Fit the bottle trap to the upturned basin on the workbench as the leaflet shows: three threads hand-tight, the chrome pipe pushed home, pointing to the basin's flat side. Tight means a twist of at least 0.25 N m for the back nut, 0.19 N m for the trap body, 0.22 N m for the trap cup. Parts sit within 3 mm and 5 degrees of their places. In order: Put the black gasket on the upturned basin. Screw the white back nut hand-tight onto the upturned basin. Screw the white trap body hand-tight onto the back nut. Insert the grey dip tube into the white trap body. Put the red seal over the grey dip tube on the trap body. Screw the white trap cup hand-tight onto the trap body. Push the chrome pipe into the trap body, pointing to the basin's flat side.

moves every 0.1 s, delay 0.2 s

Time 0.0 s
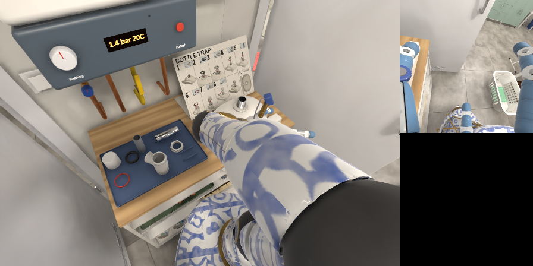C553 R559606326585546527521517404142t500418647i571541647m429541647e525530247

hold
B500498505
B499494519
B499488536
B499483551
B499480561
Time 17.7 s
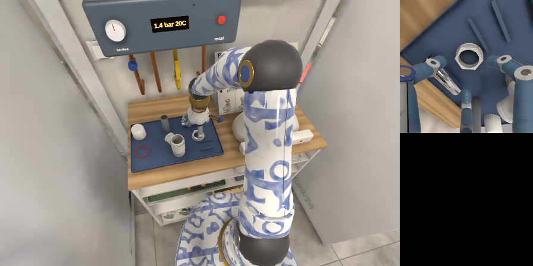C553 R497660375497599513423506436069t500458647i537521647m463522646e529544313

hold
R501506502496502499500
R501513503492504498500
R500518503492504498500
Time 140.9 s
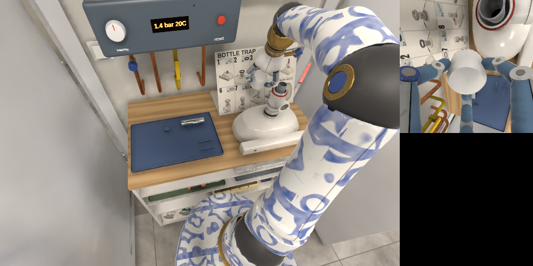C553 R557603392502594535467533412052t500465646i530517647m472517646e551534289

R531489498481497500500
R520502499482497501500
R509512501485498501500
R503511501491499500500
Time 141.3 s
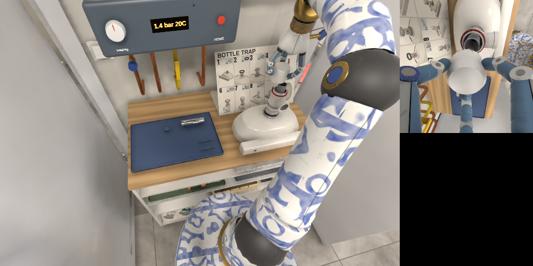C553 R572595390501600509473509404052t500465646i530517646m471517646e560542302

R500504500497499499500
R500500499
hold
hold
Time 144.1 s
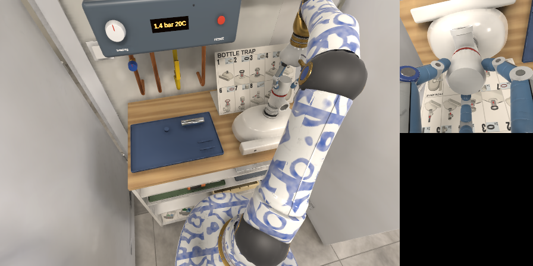C553 R578609391501600499416501554052t500465646i530517646m471516646e558549313

R499501500500556499500
R499502500501556500500
R499501500501557500500
R498501500501556499500
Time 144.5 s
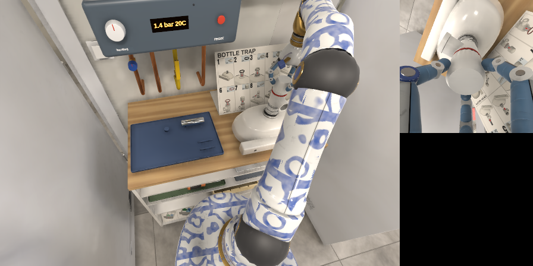C553 R578609391501600499482502598052t500465646i529517646m470516646e555549314

R498501500501557499500
R498501500501556499500
R498501501501556499500i476483489m525486489
R498501501501557499500
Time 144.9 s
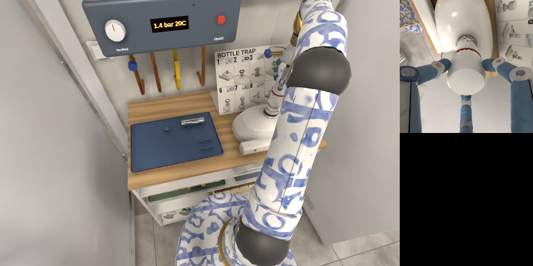C553 R578609391500600499553501585052t500466646i529518646m470517647e552549315

R498501500501556499500
R498501500501556499500
R498501501501556499500
R498501501501556499500
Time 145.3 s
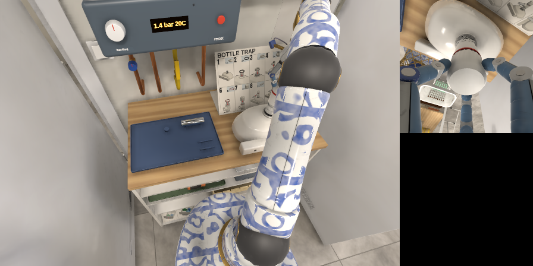C553 R578609391500600499600500509052t500466646i530517647m471517646e549549317

R498501501501557499500
R498501501501556499500
R498501501501556499500
R498501501501556499500
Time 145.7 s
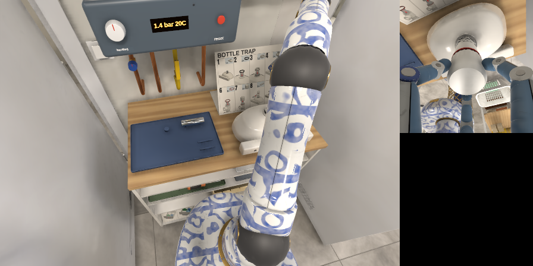C553 R578610391500600499573499432052t500466646i530517647m471518646e545549318

R498501501501556499500
R498501501501554499500
R498501500500543499500
R498501500500529500500t501519494i474485488m522485490
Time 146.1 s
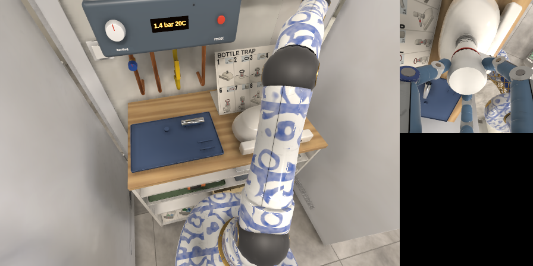C553 R578610391500600499500499400052t500466646i531517647m472517646e542550320

R499502500500523500500e488506508
R499503499499522500500e473517519
R498502500499522500500e465529527
R497501501500514499500e474524520
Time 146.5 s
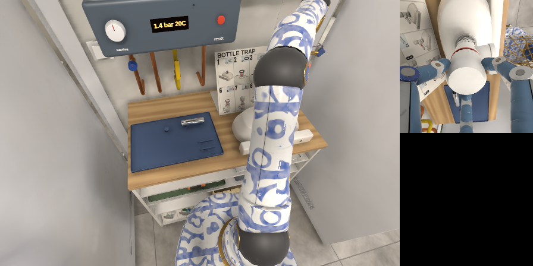C553 R578610391500600499457499410052t500465646i530516646m471516646e539552322

hold
R498501500
hold
Rt501517495i478489492m518489493
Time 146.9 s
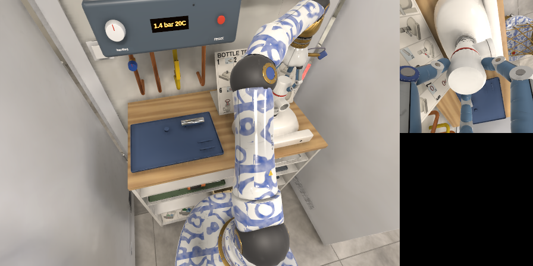C553 R578610392501600500443500418052t500465646i530516646m472516646e529560329

Rt500506499i491496498m507496498
Rt500499500i501500500m499500500
R499501500499499500500t500499500i501500500m499501500
R500501500499498501500t500499500i501501500m499501500
R501501499500495501500t500498500i501501500m498501500
R501500499500491500500t500495500i504503500m495503500
R500499500500476500500t500494500i504503500m493504500
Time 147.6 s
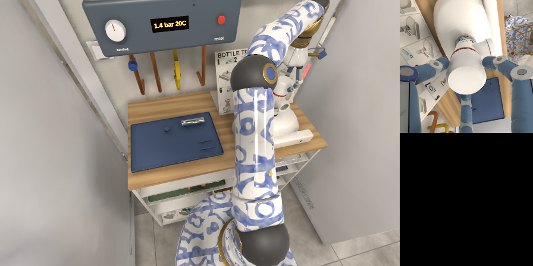C553 R578610391500600499444499417057t500462646i533517647m470517646e530560329

R500500500499458501500t500497500i503503500m495503500
R500500500499448501500
R500499500500447501500t500501500
R500499500500447501500e503494496
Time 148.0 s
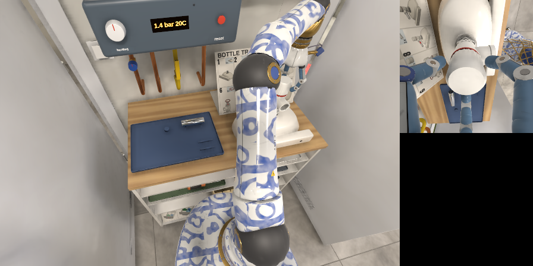C553 R578610391500600499477499403067t500457646i536520647m464520646e531558328

R500500500499447501500
R500500500499447501500
R500499500499447501500
R500499500499447501500
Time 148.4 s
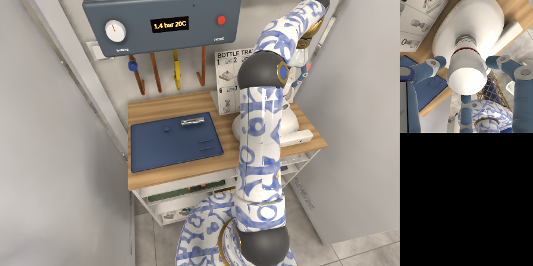C553 R578610391500600499553499415068t500458646i536520647m464520646e533556326

R500500500500447501500
R500500500500447501500
R500499499499447501500
R500500500499447501500
